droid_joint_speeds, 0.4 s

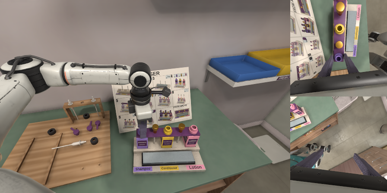R joints 16 116 11 111 -55 104 -155, 297 -412 387, 0 0 -100, 0 -100 0, 128. L joints 89 46 -92 109 88 -88 11, 435 193 141, 0 0 -100, -79 -61 0, 44. Torso joints 394. Base. Head 26 38. Camera 148 38 575, 71 34 -62, 44 -90 0

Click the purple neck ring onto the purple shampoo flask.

[0.00, 0.00, 0.00, 0.00, 0.00, 0.00, 0.00, 0.00, 0.03, 0.00, 0.03, 0.00, 0.04, -0.04, 0.00, 0.61, 0.000, 0.000, 0.000, 0.000, 0.00, 0.00]
